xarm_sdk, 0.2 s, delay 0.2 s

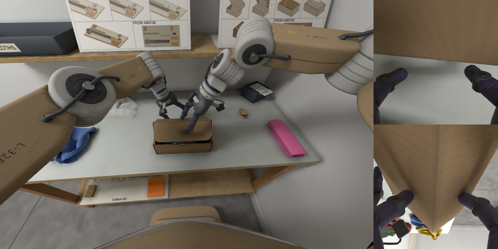R 414 -7 963, 0 50 -86, -100 0 1, 54, tips 0 -35 146, 0 36 147. L 548 27 864, 5 -31 -95, 1 95 -31, 70, tips 0 44 146, 0 -43 147. Base. Head -3 49. Camera 105 -5 1311, 65 -3 -76, -5 -100 0
right.set_servo_cartesian([413.8, -7.4, 963.1, 179.6, 30.1, -90.3])
right.set_gripper_position(366)
right.move_thumb(0.0, -35.1, 146.2)
right.move_index(0.0, 35.7, 146.6)
left.set_servo_cartesian([548.5, 26.8, 864.2, -162.0, 3.0, -179.4])
left.set_gripper_position(469)
left.move_thumb(0.0, 43.6, 146.3)
left.move_index(0.0, -42.6, 146.6)
base.move(0.0, 0.0, 0.0)
head.move(-2.9, 48.8)

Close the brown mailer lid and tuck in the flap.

right.set_servo_cartesian([423.7, -8.3, 948.5, 195.4, 29.1, -82.7])
right.set_gripper_position(342)
right.move_thumb(0.0, -34.4, 146.4)
right.move_index(0.0, 33.2, 146.7)
left.set_servo_cartesian([548.9, 27.6, 863.2, -162.0, 3.0, -179.4])
left.set_gripper_position(473)
left.move_thumb(0.0, 44.0, 146.2)
left.move_index(0.0, -43.0, 146.6)
base.move(0.1, 0.0, 0.0)
